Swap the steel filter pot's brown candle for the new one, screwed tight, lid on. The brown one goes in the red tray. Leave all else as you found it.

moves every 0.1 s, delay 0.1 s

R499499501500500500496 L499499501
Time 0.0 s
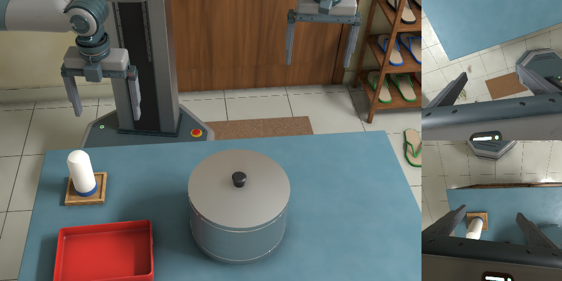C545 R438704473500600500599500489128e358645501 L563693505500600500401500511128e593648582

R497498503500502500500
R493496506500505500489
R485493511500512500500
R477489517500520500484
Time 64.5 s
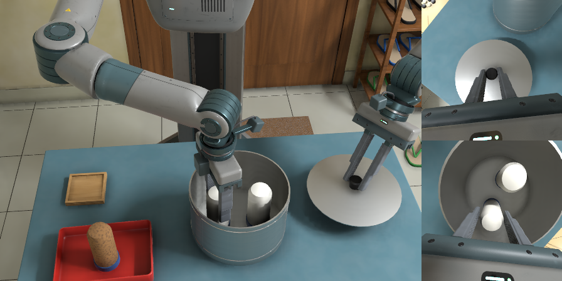C545 R501724420500600500536500407060e426648459 L578726436464587466431500572029e653638522

R499499501500431500500
R499498501500431500500
R499498501500438500460
R499498501500476500460
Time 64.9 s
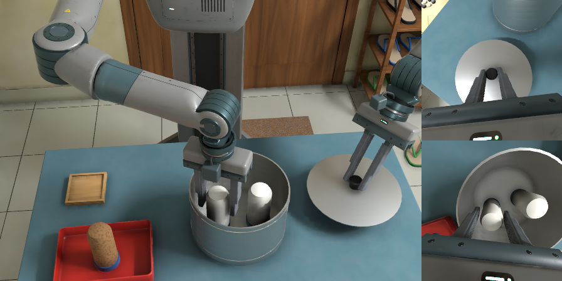C545 R501724420500600500596500474060e425648459 L578726436464587466431500572029e653638522

R499499501500521500460
R499499501500553500490e503496500
R499499501500565500490
R500499501500568500490
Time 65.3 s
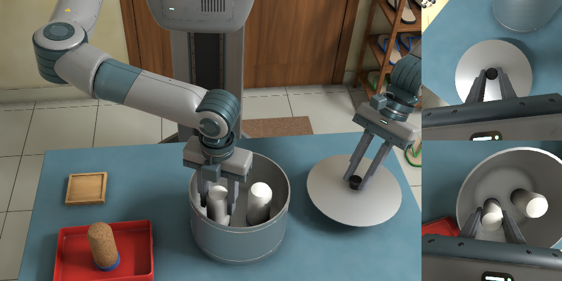C545 R501724420500600500589500454049e425648459 L578726436464587466431500572029e653638522

R499499501500568500500
R499499501500568500500
R499499501500568500500
R499499501500568500500
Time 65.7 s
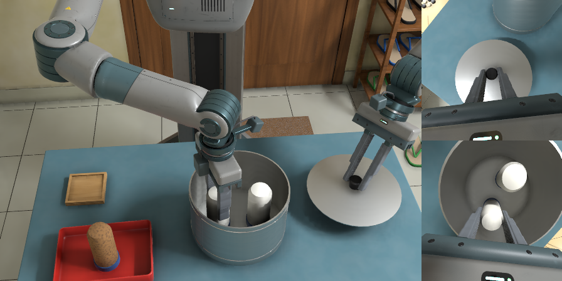C545 R501724420500600500536500407049e426647459 L578726436464587466431500572029e653638522

R500499501500568500500
R500499501500568500500
R500499501500568500500
R500499501500568500500
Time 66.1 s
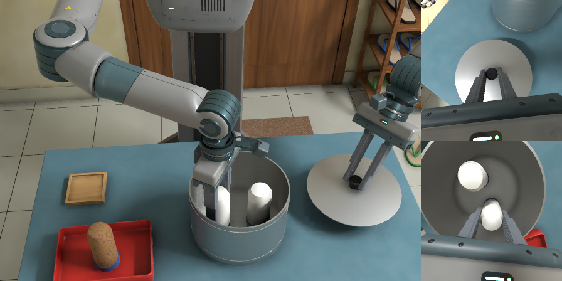C545 R501724420500600500456500410049e426647459 L578726436464587466431500572029e653638522

R499499501500565500500
R499503501500553500500
R499506501500542500500
R499507501500545500500
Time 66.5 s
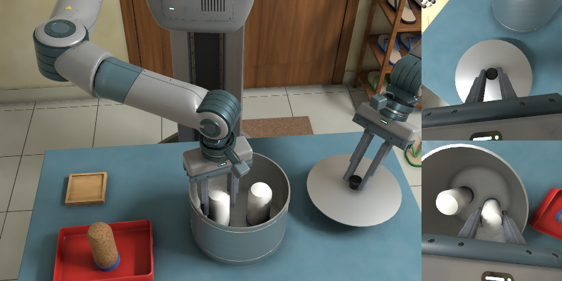C545 R501724420500600500404500472049e426647459 L578726436464587466431500572029e653638522

R499507501500554500500
R499507501500560500500
R499507501500559500500
R499507501500551500500
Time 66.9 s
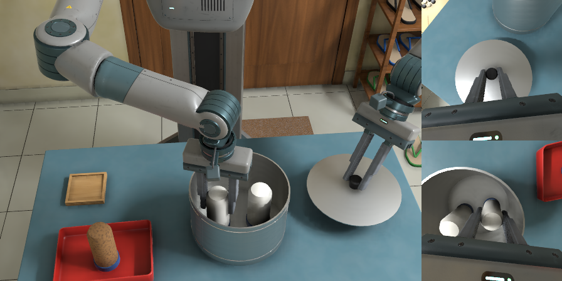C545 R501724420500600500406500534049e426647459 L578726436464587466431500572029e653638521

R499507501500542500500
R499507501500532500500
R499507501500523500500
R499507501500513500500
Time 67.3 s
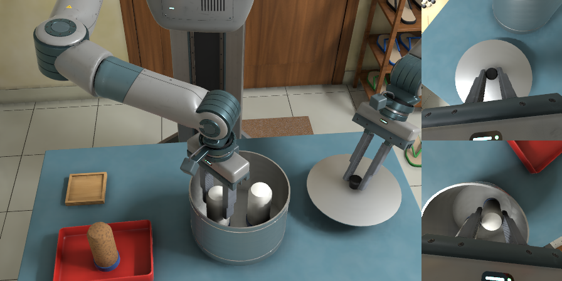C545 R501724420500600500431500572049e426647459 L578726436464587466431500572029e653638521

hold
hold
hold
R499499501500500500500
hold
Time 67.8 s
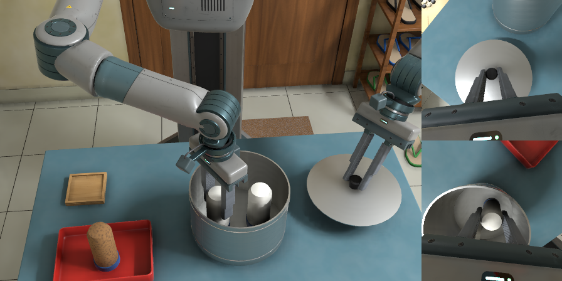C545 R501724420500600500440500580049e426647459 L578726436464587466431500572029e653638521

hold
hold
R499499502500500500500
hold
hold
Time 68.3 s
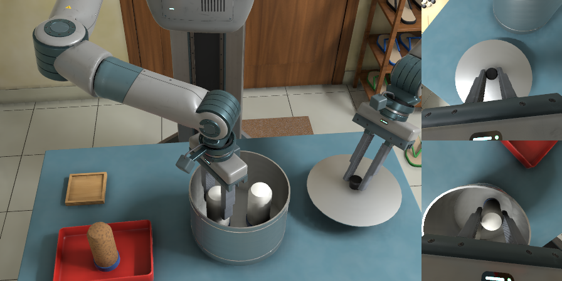C545 R501724420500600500440500580049e426646459 L578726436464587466431500572029e653638522

hold
R499499501500496500511
R499502501500477500500
R499506501500456500500
R499506501500440500500
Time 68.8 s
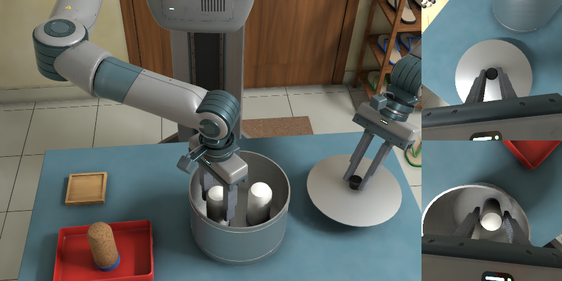C545 R501724420500600500434500575060e426646459 L578726436464587466431500572029e653638522

R500503501500434500500
R500500501499432500500
R499499501499431499500
R499499501500431499500
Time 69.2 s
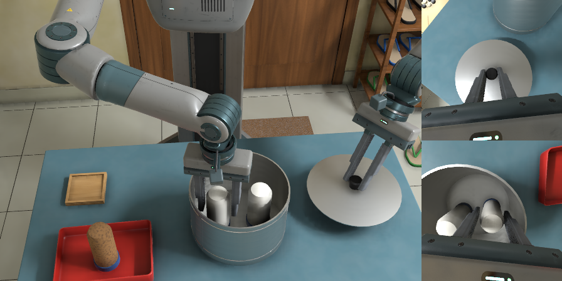C545 R501726420500600500400499510060e426648459 L578726436464587466431500572029e653638522

R499499501500431500500
R499499501500431500500
R499499501500434500460
R499499501500462500460
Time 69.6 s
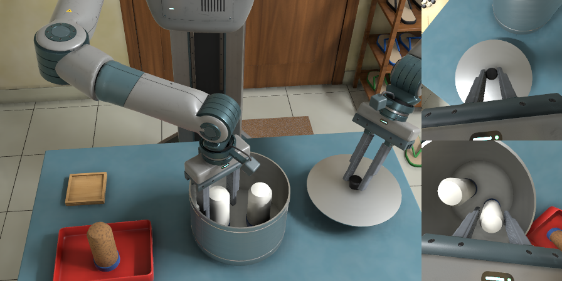C545 R501726420500600500426500433060e426649459 L578726436464587466431500572029e653638522

R499499501500495500460
R499499501500518500490
R499499501500525500490
R499499501500525500490
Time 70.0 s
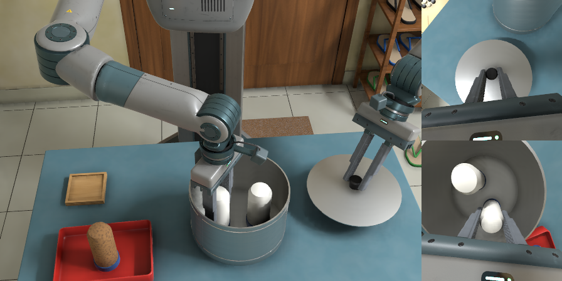C545 R501726420500600500444500417049e426649459 L578726436464587466431500572029e653638522

R499499501500524500500
R499499501500523500500
R499499501500523500500
R499499502500523500500
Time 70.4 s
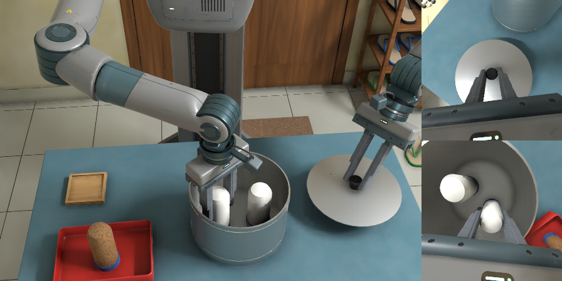C545 R501726420500600500423500437049e426649459 L578726436464587466431500572029e653638522

R499499502500523500500
R499499502500519500500
R499498502500515500500
R499498501500511500500
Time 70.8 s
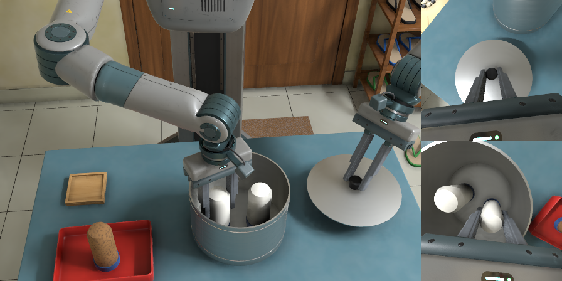C545 R501726420500600500409500458049e426649459 L578726436464587466431500572029e653638522

R499498501500509500500
R499499501500500500500
hold
hold
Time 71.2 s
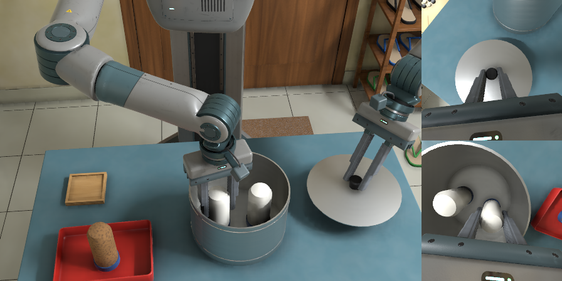C545 R501726420500600500406500467049e426649459 L578726436464587466431500572029e653638522

hold
hold
R499503502500504500500
R499506502500509500500
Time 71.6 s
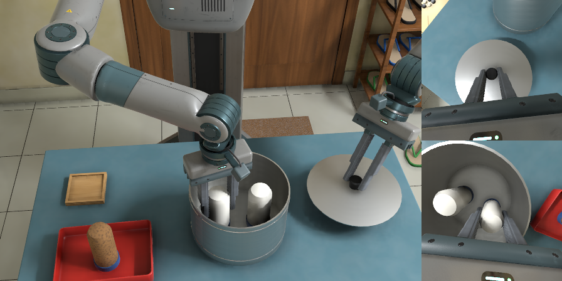C545 R501726420500600500406500465049e426649459 L578726436464587466431500572029e653638522

R499507502500510500500
hold
hold
hold
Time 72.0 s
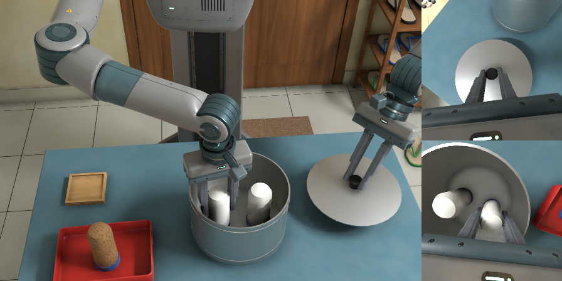C545 R501726420500600500404500471049e426649459 L578726436464587466431500572029e653638521

R499503501
R499500501500503500514
R499499501
hold
hold
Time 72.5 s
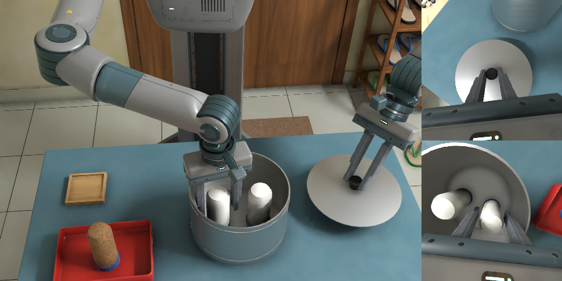C545 R501727420500600500404500473063e426649459 L578726436464587466431500572029e653638521

R499496502 L499497502
R499493502 L499493502
R499486501 L499487501
R499473501 L499475501
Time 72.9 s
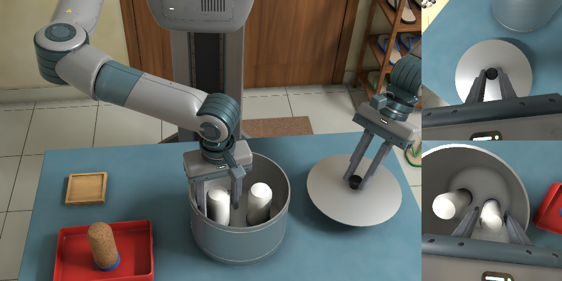C545 R501726420500600500403500474063e426648459 L578726436464587466431500572029e653638522

R499459501 L499464501
R499446502 L498452501
R497438502500500500509 L496444501
R487439504 L489441499
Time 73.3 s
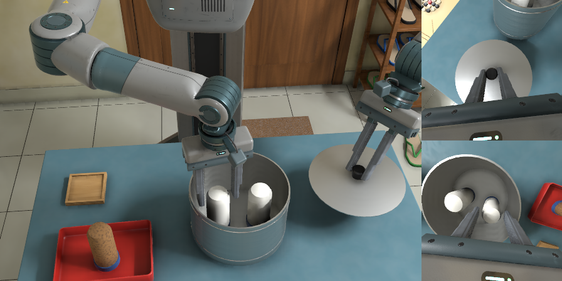C545 R501714420500600500403500474063e425641459 L578715436464587466431500572029e654638525

R473446506500500500528 L478444496
R456463509 L463455491e485459471
R443478512501500500519 L450469488e477453459
R435489513501500500500 L442484487
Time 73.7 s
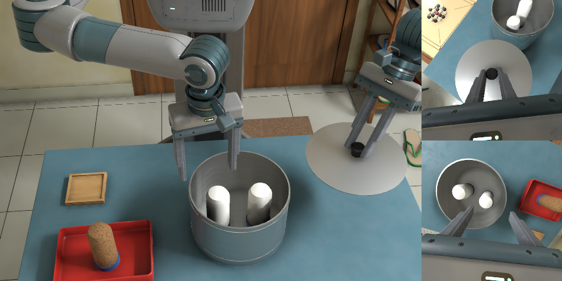C545 R494695421500600499403500474091e418631461 L572696435464587465431500572029e652629521

R434493514501500500513 L440493486
R439494514 L439497486
R447494513500500500505 L439499486
R461495510 L439499486e452471448
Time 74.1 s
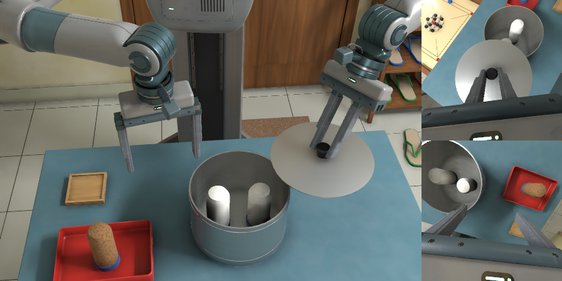C545 R471692425500600500403500474123e397629466 L552693429464587466431500572029e640613504

R473497506 L439500486e450477450
R486498504 L439500486e448481452
L440500486e447484456
L446499487e451488462
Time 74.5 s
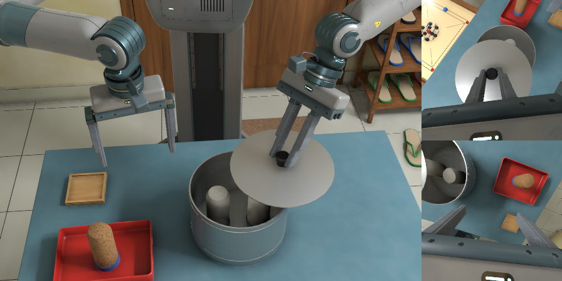C545 R461691428500600499403500474128e387629470 L533693425464587466431500572029e623603487

L453498489
L466498493
L477499496
L489499498
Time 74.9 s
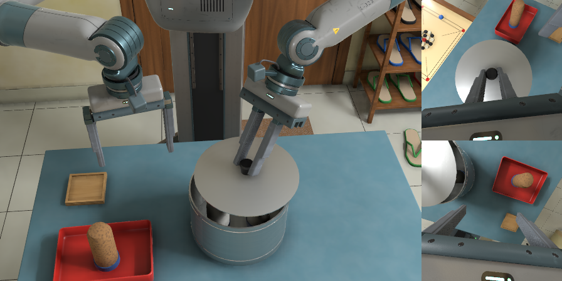C545 R460691428500600500403500474128e387629470 L513693420464587466431500572029e607598476

R500499501
L499498500
hold
hold
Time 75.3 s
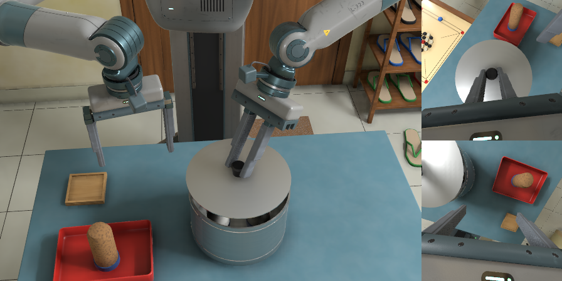C545 R460691428500600500403500474128e387629470 L511694419464587466431500572029e605598474

hold
hold
R500500501
hold
L500499502
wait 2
L500498501
L500499501
L500503502
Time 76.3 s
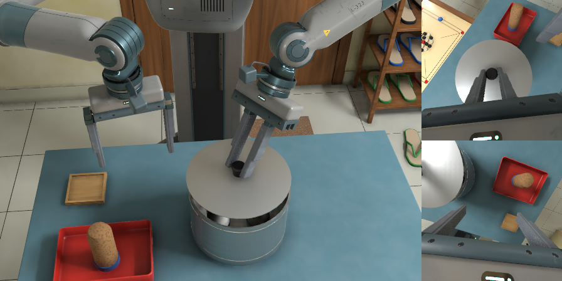C545 R460691428500600500403500474128e387629470 L511694419464587466431500572029e605598474

L501509503
L501516504
L501520504
L501519504
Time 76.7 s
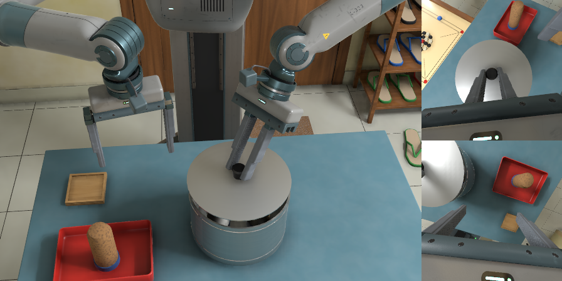C545 R460691428500600500403500474128e387629470 L511696419464587466431500572029e605599474

L500514503
L500510502
L500508502
hold
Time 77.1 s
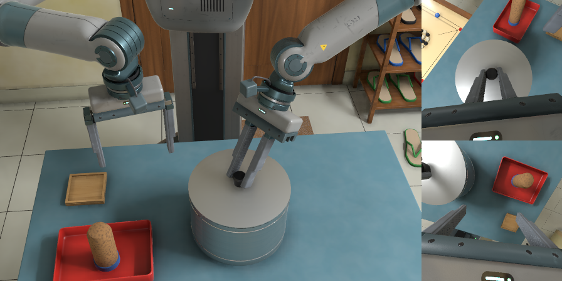C545 R460691428500600500403500474128e387629470 L511703420464587466431500572029e605603472

hold
hold
L500500501
L500500501500500499531
L500499501
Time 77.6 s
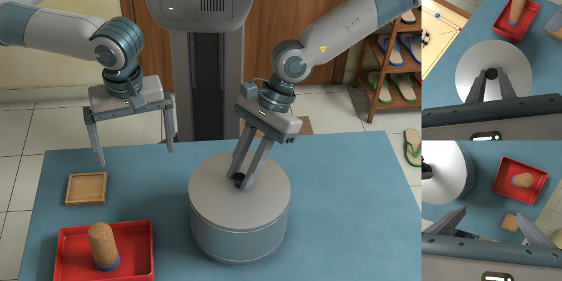C545 R460691428500600500403500474128e387629470 L511704420463586465431500572029e605603471

hold
L499498502
L499498502500500500506
L501495504
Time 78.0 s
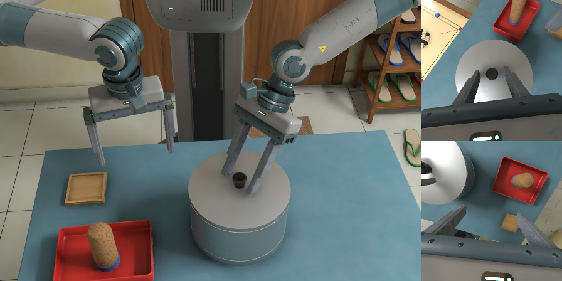C545 R460691428500600500403500474128e387629470 L512704420464587465431500572060e604603471

L504489505500500500516
L509479510e512494512
L513469514500500500524
L517458518
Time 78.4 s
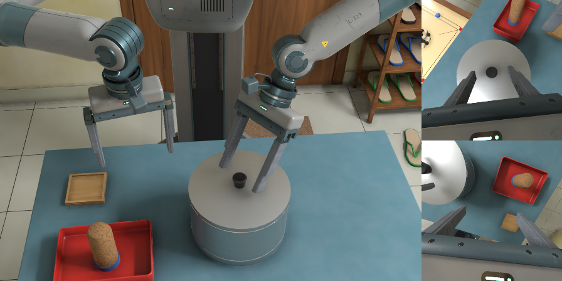C545 R460691428500600500403500474128e387629470 L512701421464587465431500572082e606601473

L519451521500500500516
L519452521
L517457519501500500506
L513468514
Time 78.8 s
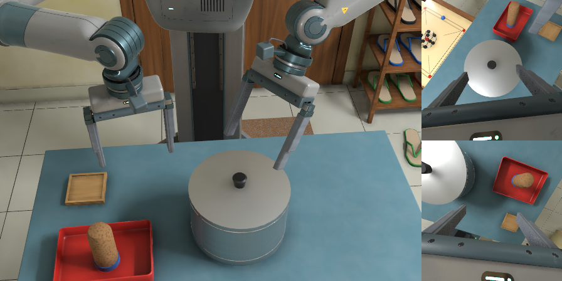C545 R460691428500600500403500474128e387629470 L519685427464586465431500572122e615595485

L508479509
L504489506
hold
hold
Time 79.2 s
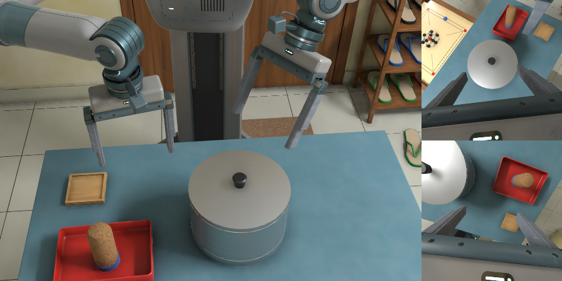C545 R460691428500600500403500474128e387629470 L523676431464587466431500572128e620592491

L499499501
hold
hold
hold
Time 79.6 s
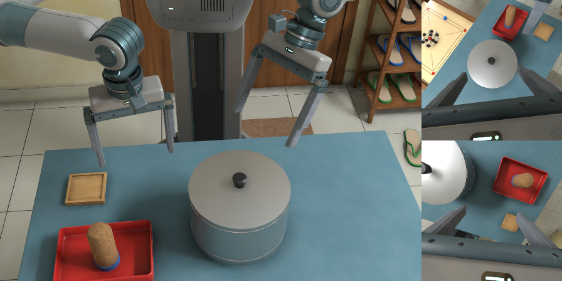C545 R460691428500600500403500474128e387629470 L523676431464587466431499572128e620592492

hold
hold
hold
hold
